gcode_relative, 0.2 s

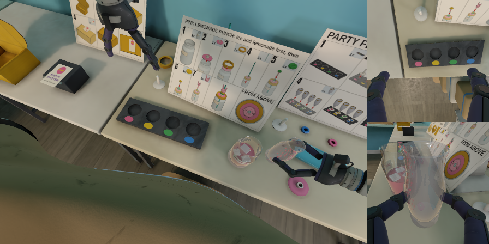R 347 -216 79, 26 89 -37, 96 -27 1, 49, tips 0 -38 145, 0 28 146. L 371 293 269, 0 0 -100, 0 -100 0, 126, tips 0 75 146, 0 -74 147. Base. Camera 82 23 582, 44 17 -88, 37 -93 0

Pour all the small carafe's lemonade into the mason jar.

T1 G91 G1 X-1.3 Y0.2 Z-13.1 A0.5 B0.3 C0.2 S34.4
